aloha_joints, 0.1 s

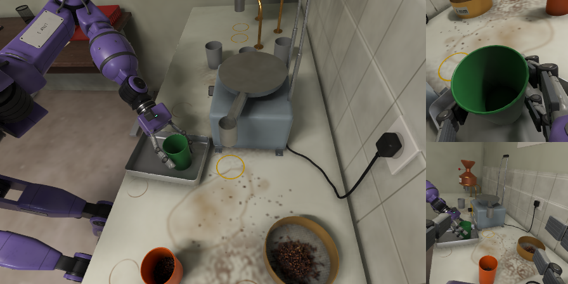R joints 47 60 48 114 -57 77 -18, 517 -272 366, 43 90 -7, 89 -43 -11, 128. L joints 107 111 -97 136 -149 9 53, 555 199 52, 60 -55 -58, -69 -73 -3, 70. Torso joints 253. Camera 760 -175 628, -15 59 -79, 99 13 -9
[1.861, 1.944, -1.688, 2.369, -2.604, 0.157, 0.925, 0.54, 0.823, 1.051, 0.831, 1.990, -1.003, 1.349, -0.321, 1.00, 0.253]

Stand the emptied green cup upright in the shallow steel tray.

[1.861, 1.944, -1.689, 2.369, -2.613, 0.160, 0.931, 0.77, 0.824, 1.051, 0.831, 1.990, -1.003, 1.349, -0.320, 1.00, 0.253]
